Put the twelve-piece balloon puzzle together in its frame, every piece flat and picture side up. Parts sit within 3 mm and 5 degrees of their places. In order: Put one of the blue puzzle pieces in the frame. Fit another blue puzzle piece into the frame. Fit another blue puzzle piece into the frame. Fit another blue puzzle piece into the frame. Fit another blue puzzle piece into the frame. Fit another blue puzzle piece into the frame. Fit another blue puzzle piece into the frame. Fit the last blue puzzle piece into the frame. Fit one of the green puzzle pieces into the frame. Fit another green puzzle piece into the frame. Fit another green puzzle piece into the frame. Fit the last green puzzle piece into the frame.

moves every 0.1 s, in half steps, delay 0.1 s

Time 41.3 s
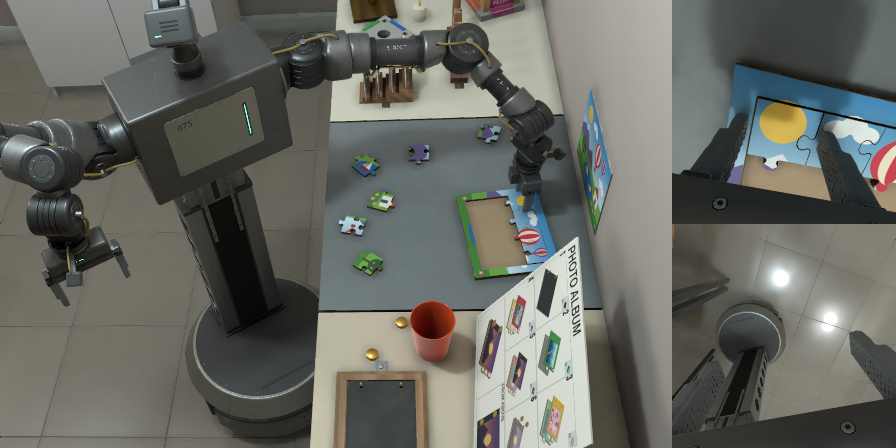C552 R362808459500600500413500450110e308735493 L589916591500600500510500401061e548814624

L507482532500476500500
L509484552500460500500
L513488579500440500500
L516490594500426500500
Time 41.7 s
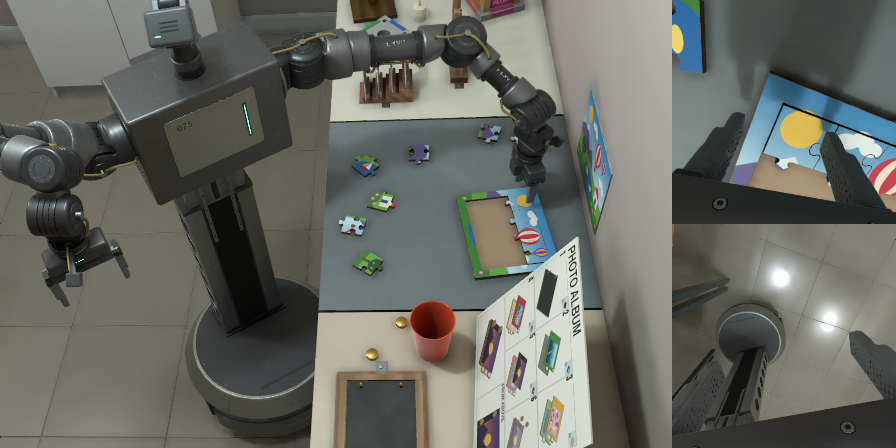C552 R362808459500600500413500450110e308735493 L591913600500600500535500406067e547813632

L519492606500418500500
L520494607500414500500
L519498608500414500500
L518500607500414500500
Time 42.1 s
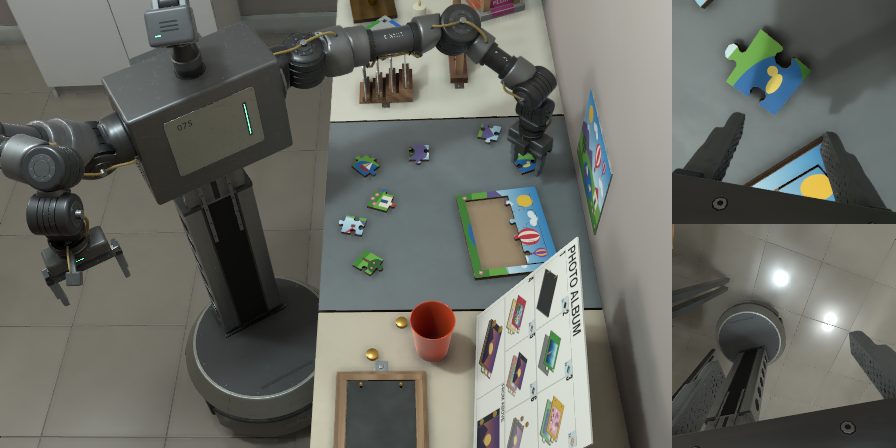C552 R362808459500600500413500450110e308735493 L594912618500600500575500434067e545812640

L519502606500416500500
L519506601500418500500
L517510588500430500500
L513512571500444500500
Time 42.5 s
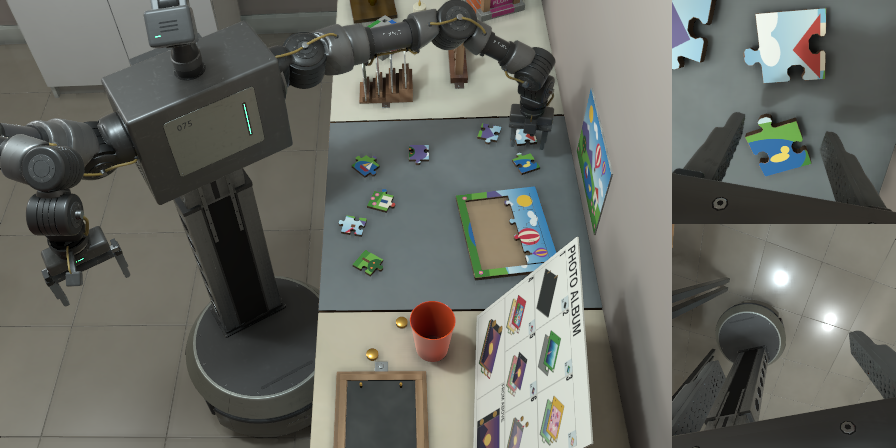C552 R362808459500600500413500450110e308735493 L598913639500600499599500485067e543813645

L508514543500464500500
L504516524500480500500
L501514509
L499510503
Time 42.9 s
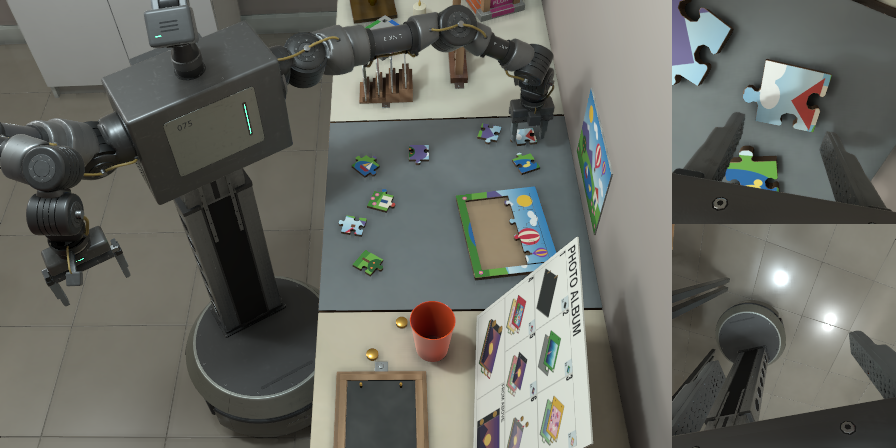C552 R362808459500600500413500450110e308735493 L599916647500600499600500508067e543816645

L500504500
hold
hold
hold
L500506500
